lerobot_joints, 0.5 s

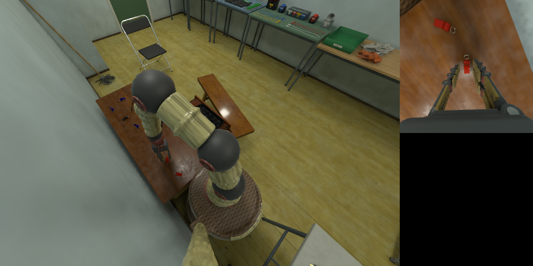R joints -15 20 37 106 12 24 28, 433 131 166, -13 6 -99, 43 90 -1, 36. Torso joints 250. Base. Camera 29 151 1070, 39 -32 -86, -63 -78 0
{"j1.pos": -14.6, "j2.pos": 19.9, "j3.pos": 36.7, "j4.pos": 105.8, "j5.pos": 12.4, "j6.pos": 24.3, "j7.pos": 28.5, "grip.pos": 27, "t1.pos": 249.5, "forward.pos": 0.0, "left.pos": 0.0, "turn_left.pos": 0.0}

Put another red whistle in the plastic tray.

{"j1.pos": -15.0, "j2.pos": 22.7, "j3.pos": 38.4, "j4.pos": 104.2, "j5.pos": 14.0, "j6.pos": 21.6, "j7.pos": 27.7, "grip.pos": 12, "t1.pos": 249.5, "forward.pos": 0.0, "left.pos": 0.0, "turn_left.pos": 0.0}
